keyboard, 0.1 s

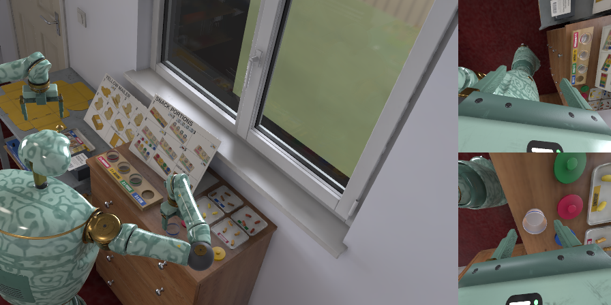R 0 1375 1135, -1 100 0, 73 0 69, 76. L -516 1073 1321, 0 100 0, 95 0 32, 110. Base. Camera 2404, 10 65 75, 99 -16 0

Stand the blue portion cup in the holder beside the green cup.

-
